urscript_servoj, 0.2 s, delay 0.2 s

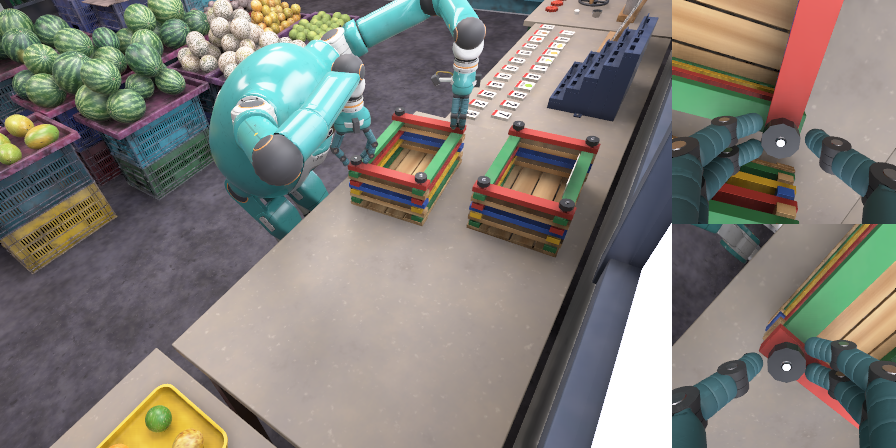R joints 123 75 -60 138 -63 95 -127, 327 -150 953, 0 0 -100, 76 65 0, 32, tips 0 -25 146, 12 24 146, -12 24 147. L joints 137 59 -90 93 -68 88 161, 527 110 953, 0 0 -100, -16 99 0, 33, tips 0 25 145, 12 -24 147, -12 -24 147. Torso joints 356. Base. Camera 745 -940 1585, -39 61 -69, 89 45 -10
servoj([2.1393, 1.3053, -1.0426, 2.4028, -1.0942, 1.6609, -2.2150]) # right
rq_move(189) # right
set_thumb([0.000, -0.025, 0.146]) # right
set_index([0.012, 0.024, 0.146]) # right
set_middle([-0.012, 0.024, 0.147]) # right
servoj([2.3909, 1.0289, -1.5740, 1.6309, -1.1787, 1.5396, 2.8093]) # left
rq_move(189) # left
set_thumb([0.000, 0.025, 0.145]) # left
set_index([0.012, -0.024, 0.147]) # left
set_middle([-0.012, -0.024, 0.147]) # left
set_torso([0.356])
set_base([0.000, 0.000, 0.0000])

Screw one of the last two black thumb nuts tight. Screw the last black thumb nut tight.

servoj([2.1412, 1.3057, -1.0453, 2.4025, -1.0941, 1.6597, -2.1893]) # right
rq_move(210) # right
set_thumb([0.000, -0.017, 0.144]) # right
set_index([0.012, 0.019, 0.146]) # right
set_middle([-0.012, 0.017, 0.145]) # right
servoj([2.3883, 1.0266, -1.5693, 1.6302, -1.1804, 1.5415, 2.7833]) # left
rq_move(207) # left
set_thumb([0.000, 0.019, 0.145]) # left
set_index([0.012, -0.019, 0.146]) # left
set_middle([-0.012, -0.018, 0.146]) # left
